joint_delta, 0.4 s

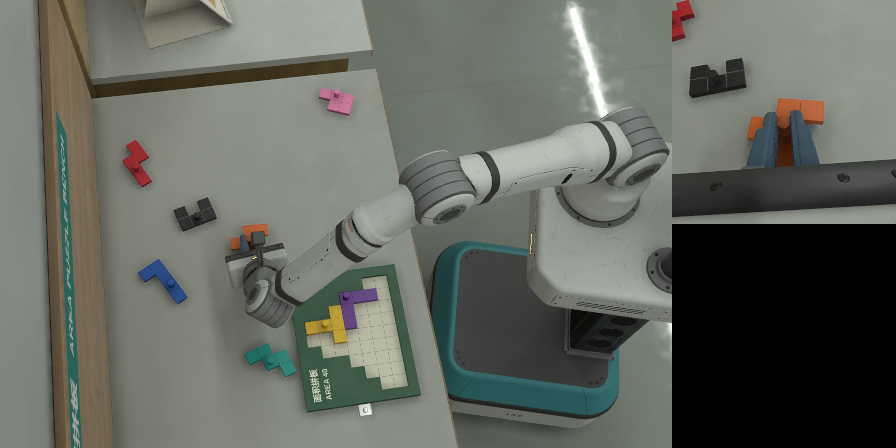R joints -30 69 69 120 -69 133, 706 161 49, 31 -75 -59, -92 -39 2, 11. Torso joints 588. Base. Camera 540 852 1676, 0 -42 -91, -99 -13 6

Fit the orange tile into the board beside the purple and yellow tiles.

R492408634461598404496 B500500500
